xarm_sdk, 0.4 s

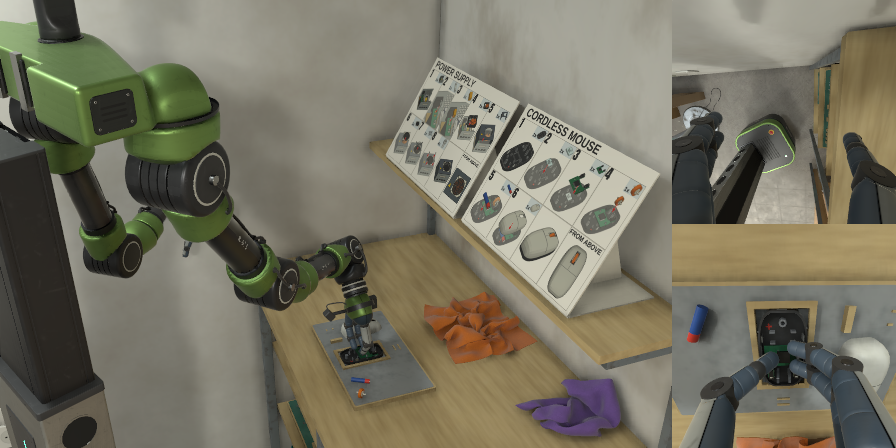R 581 -98 892, 6 1 -100, 33 94 3, 10, tips 0 -14 146, 12 12 146, -12 13 146. L 507 401 993, -9 6 -99, 83 -55 -10, 126, tips 0 75 145, 12 -74 147, -12 -74 147. Camera -437 -1147 1972, 60 66 -46, 73 -68 -3
right.set_servo_cartesian([581.3, -97.6, 892.2, 178.2, 2.9, 160.4])
right.set_gripper_position(66)
right.move_thumb(0.0, -14.3, 145.6)
right.move_index(11.5, 12.3, 146.4)
right.move_middle(-11.5, 13.0, 146.4)
left.set_servo_cartesian([506.8, 400.8, 992.5, -174.0, 0.0, 56.2])
left.set_gripper_position(850)
left.move_thumb(0.0, 75.2, 145.4)
left.move_index(11.5, -74.1, 146.5)
left.move_middle(-11.5, -74.1, 146.5)

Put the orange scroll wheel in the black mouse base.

right.set_servo_cartesian([580.8, -98.5, 900.3, 178.2, 3.2, 160.4])
right.set_gripper_position(75)
right.move_thumb(0.0, -14.7, 145.8)
right.move_index(11.5, 13.2, 146.5)
right.move_middle(-11.5, 14.2, 146.3)
left.set_servo_cartesian([506.5, 400.7, 992.7, -174.0, -0.1, 56.2])
